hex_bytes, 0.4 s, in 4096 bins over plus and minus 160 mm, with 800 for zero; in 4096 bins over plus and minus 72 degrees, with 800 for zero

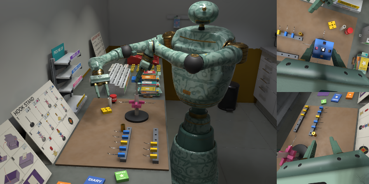R -197 553 1295, 27 71 -65, -92 0 -38, 45. L -4 480 1378, -43 90 2, 5 1 100, 57. Base. Camera 1549, 0 38 92, 100 0 0

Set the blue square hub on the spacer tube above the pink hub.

8008008008008008009807B480289D80080080092D800800800
